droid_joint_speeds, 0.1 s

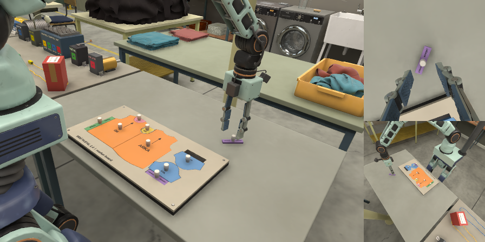R joints 28 58 5 78 -6 45 -10, 564 -245 49, -1 1 -100, -18 -98 0, 50. Torso joints 387. Base. Camera -113 -548 498, 68 51 -52, 63 -77 7

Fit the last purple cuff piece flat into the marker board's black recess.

[-0.01, 0.10, 0.00, -0.14, 0.00, 0.04, 0.00, 0.64, 0.000, 0.000, 0.000, 0.00]
